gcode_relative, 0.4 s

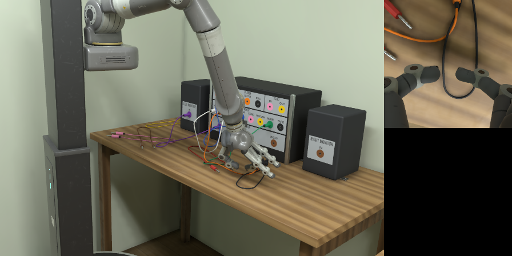R 458 -343 48, 33 12 -94, 53 -84 8, 23, tips 0 -24 158, 30 125 157, 0 22 160, -30 123 158. Camera -419 -1528 599, 47 84 -27, 88 -48 3

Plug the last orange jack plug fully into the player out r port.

G91 G1 X5.7 Y5.3 Z-35.5 A-0.1 B-0.2 C1.8 S22.3
